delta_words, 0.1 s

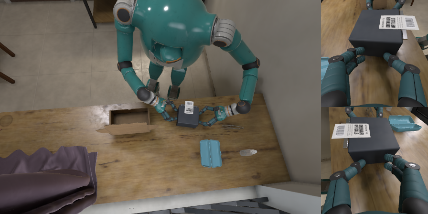R 129 930 284, 77 57 -28, -23 -16 -96, 43, tips 0 -30 146, 12 30 147, -12 30 146. L 287 932 263, -80 59 -8, 1 15 99, 43, tips 0 30 145, 12 -30 146, -12 -30 147. Base. Camera 1354, 5 94 33, 100 -5 0

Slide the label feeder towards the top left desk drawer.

R right 7 up 7 near 1 cw 1 open 4t500496502i500499500m500500500 L left 7 up 7 away 1 tipleft 1 open 4t500504502i500501500m500500500 B500500500
